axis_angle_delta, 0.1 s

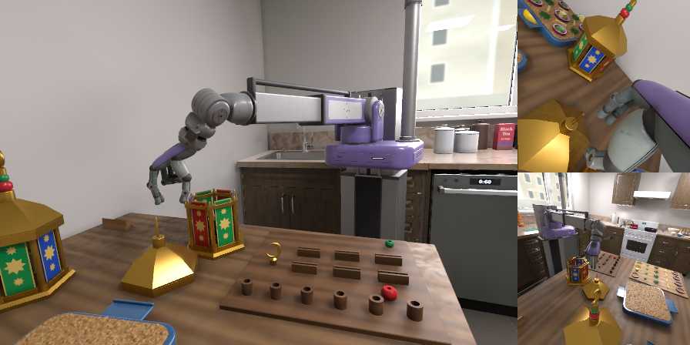R 876 -148 1033, 0 0 -100, 52 -86 0, 42, tips 15 19 122, 23 76 123, 6 76 123, -8 31 79, -18 32 70. Base. Camera 1231 412 1200, -76 -62 -19, -62 78 -6

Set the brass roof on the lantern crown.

position: 3.2 -1.0 -0.8; rotation: -0.02 -0.03 1.00 12.5; gripper: 4.2; thumb: 0.0 0.0 0.0; index: 0.0 0.0 0.1; middle: 0.0 0.0 0.0; ring: 0.0 0.0 -0.1; little: 0.0 0.0 0.1
base: 0.0 0.0 0.0
